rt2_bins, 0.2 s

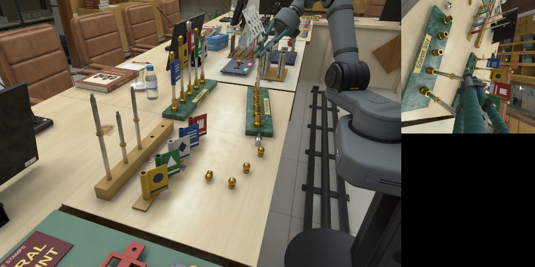R 476 -310 230, 47 60 -65, -5 75 66, 19. Base. Camera 293 848 535, 30 -80 -52, -93 -36 0

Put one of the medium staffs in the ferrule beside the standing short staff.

0 128 128 128 128 128 128 180 128 128 128
